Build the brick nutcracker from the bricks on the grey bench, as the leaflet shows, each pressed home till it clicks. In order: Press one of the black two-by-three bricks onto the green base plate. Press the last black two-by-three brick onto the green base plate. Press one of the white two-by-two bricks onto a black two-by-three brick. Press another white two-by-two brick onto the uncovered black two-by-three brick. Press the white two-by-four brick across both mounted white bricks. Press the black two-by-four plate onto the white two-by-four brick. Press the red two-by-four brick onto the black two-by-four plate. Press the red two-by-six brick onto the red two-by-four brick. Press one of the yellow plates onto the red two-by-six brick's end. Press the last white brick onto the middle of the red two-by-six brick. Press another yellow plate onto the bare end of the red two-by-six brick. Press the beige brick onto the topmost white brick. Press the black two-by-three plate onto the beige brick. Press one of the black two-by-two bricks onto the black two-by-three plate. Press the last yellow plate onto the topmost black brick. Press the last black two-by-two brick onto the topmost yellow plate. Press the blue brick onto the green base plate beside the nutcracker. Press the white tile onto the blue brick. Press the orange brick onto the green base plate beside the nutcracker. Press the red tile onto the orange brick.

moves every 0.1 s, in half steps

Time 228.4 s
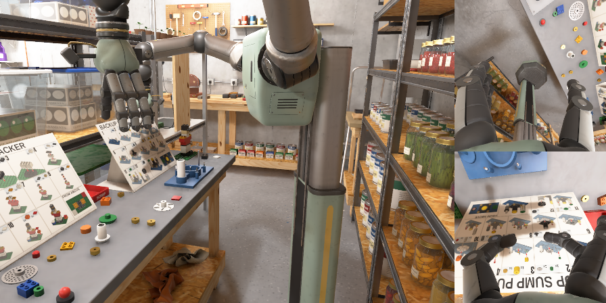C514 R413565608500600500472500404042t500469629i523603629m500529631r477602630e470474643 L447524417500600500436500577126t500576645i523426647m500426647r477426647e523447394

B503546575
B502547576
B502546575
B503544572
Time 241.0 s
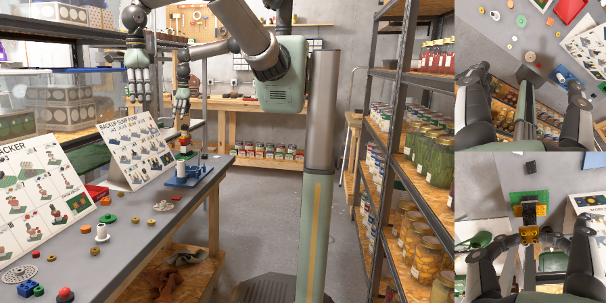C514 R443566704500600499471499404025t500477629i523584643m500519631r477578645e513473717 L429524525500600500469500595126t500576645i523426647m500426647r477426647e489447481

R507522489
R504524496498500500500
R504520500498500500500
R502512500
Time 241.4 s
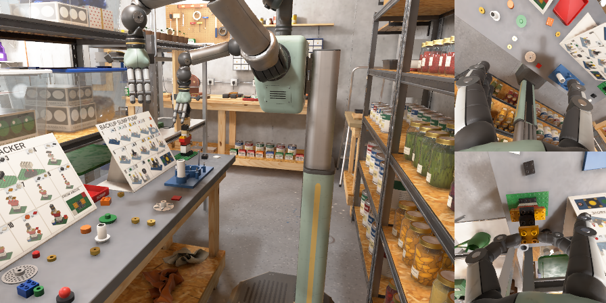C514 R443571703499600498471498404025t500477629i523584643m500519631r477578645e513476718 L429524525500600500469500595126t500576645i523426647m500426647r477426647e489447481

R502506500
hold
hold
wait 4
R504506504500502500500t500510495m500485492
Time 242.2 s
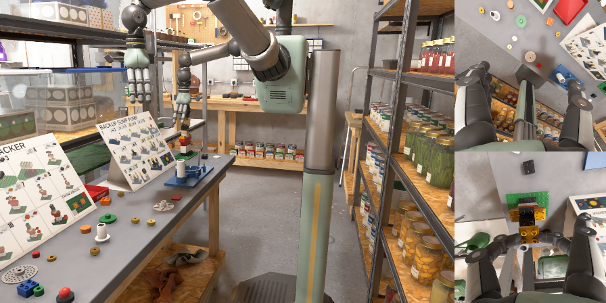C514 R443572703499600498471498404025t500477629i523584643m500519631r477578645e513476718 L429524525500600500469500595126t500576645i523426647m500426647r477426647e489447481

R504514506t500511495m500484492
R504520504
R504520502
R504518500
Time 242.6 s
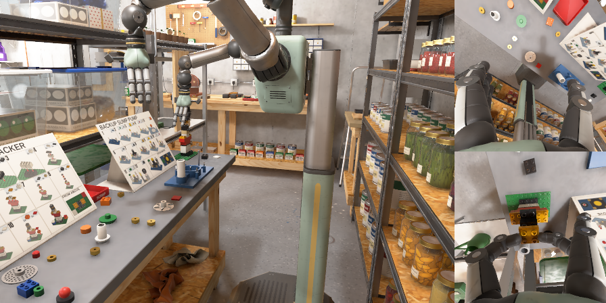C514 R444576704499600498470498405025t500477630i523584643m500519631r477578645e513479718 L429524525500600500469500595126t500576645i523426647m500426647r477426647e489447481

R502514500t500512494m500482491
R502510500t500513493m500481489
R504508500
R504514502
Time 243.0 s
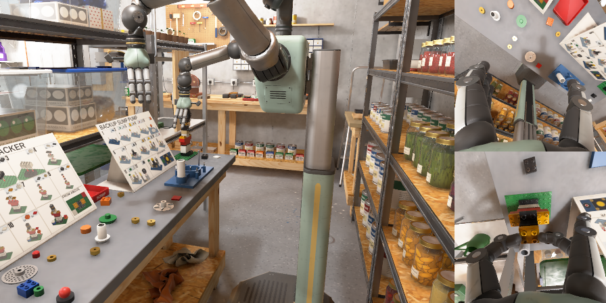C514 R444578704499600498470498405025t500477629i523584643m500519631r477578645e513480718 L430524524500600500469500595126t500576645i523426647m500426647r477426647e489447481

R506520502500500498500
R506524504
R506524504
R506524504
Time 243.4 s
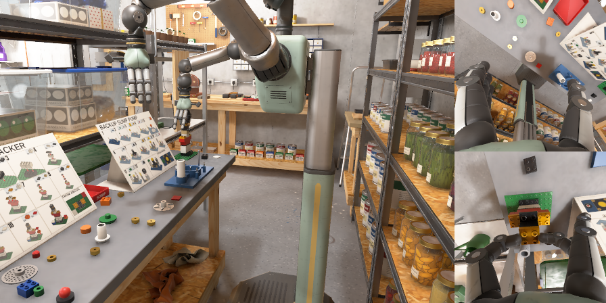C514 R444580704499600498470498405026t500477628i523584643m500520629r477578645e512481718 L430524524500600501469499595126t500576645i523426647m500426647r477426647e489447481

hold
hold
hold
R506508502t500509497i500504497m500485495
R504496500500502500500t500503499i500501499m500494499
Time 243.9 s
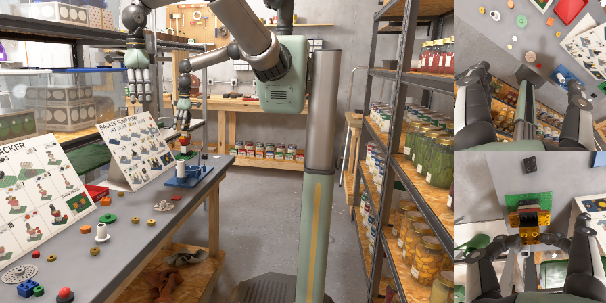C514 R444580704499600498470498405026t500477628i523583643m500520629r477578645e512481718 L430524524500600501469499595126t500576645i523426647m500426647r477426647e489447481

R502496502t500500499i500501500m500499500
R504496502t500499499m500501499
R506496500
R504494498t500498500m500502500
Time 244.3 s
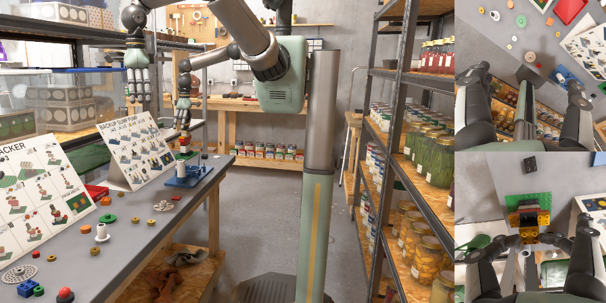C514 R444579704499600498469498405027t500476627i523583643m500520629r477578645e513481718 L429524525500600500469500595126t500576645i523426647m500426647r477426647e489447481

R502484498t500496501i500507496m500505501r500508496
R502474500t500495501i500510493m500507501r500514492e500484496
R506468498500498502500i500513491m500506501r500514492e506480500
R514470495t500500501i500512491m500501501r500513491e510484503
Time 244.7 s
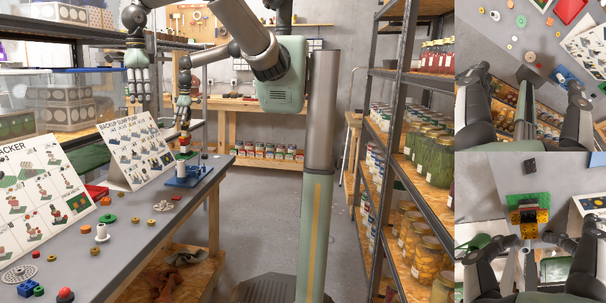C514 R444574704498600498470498405036t500472628i523592638m500526630r477589639e514478719 L429524525500600500469500595126t500576645i523426647m500426647r477426647e489447481

R531490488500498502500t500497501i500509493m500503501r500512491e521494513
R549512481500496502500i500506495r500509493
R564534473500494504500r500506495
R570546469500494506500
